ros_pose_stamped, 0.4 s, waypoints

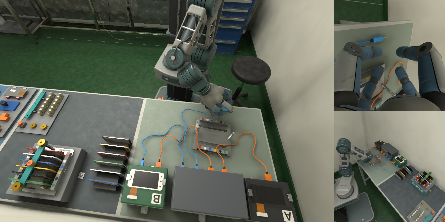R 342 329 72, -16 69 -71, 57 65 50, 44, tips 0 -32 157, 32 0 158, 0 31 157, -31 0 157. Base. Camera 822 217 689, -51 -18 -84, -34 94 0
pose: {position: {x: 0.3418, y: 0.3293, z: 0.0718}, orientation: {x: -0.251, y: -0.890, z: -0.333, w: 0.185}}
gripper: {position: 0.0438}
thumb: {thumb_x: 0.0000, thumb_y: -0.0316, thumb_z: 0.1575}
index: {index_x: 0.0318, index_y: 0.0000, index_z: 0.1576}
middle: {middle_x: 0.0000, middle_y: 0.0312, middle_z: 0.1573}
ring: {ring_x: -0.0315, ring_y: 0.0000, ring_z: 0.1573}
base: {forward: 0.0000, left: 0.0000, turn_left: 0.000}

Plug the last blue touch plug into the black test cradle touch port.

pose: {position: {x: 0.3061, y: 0.3449, z: 0.0312}, orientation: {x: -0.259, y: -0.887, z: -0.336, w: 0.183}}
gripper: {position: 0.0443}
thumb: {thumb_x: 0.0000, thumb_y: -0.0324, thumb_z: 0.1570}
index: {index_x: 0.0325, index_y: 0.0000, index_z: 0.1574}
middle: {middle_x: 0.0000, middle_y: 0.0313, middle_z: 0.1573}
ring: {ring_x: -0.0314, ring_y: 0.0000, ring_z: 0.1574}
